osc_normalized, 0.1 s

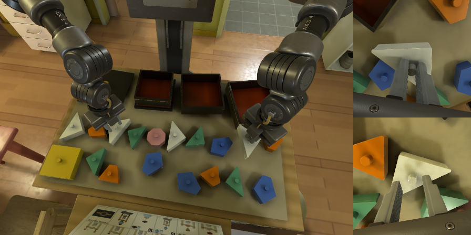R 608 -155 70, -1 0 -100, -74 67 0, 31. L 632 311 113, 0 0 -100, 78 62 0, 12. Base. Camera 884 85 696, -46 -3 -89, -8 100 1

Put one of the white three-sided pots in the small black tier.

[0.000, 0.000, 0.000, 0.000, 0.000, 0.000, 0.45, -0.058, -0.077, 0.030, 0.000, -0.002, -0.066, 0.84, 0.000, 0.000, 0.000]
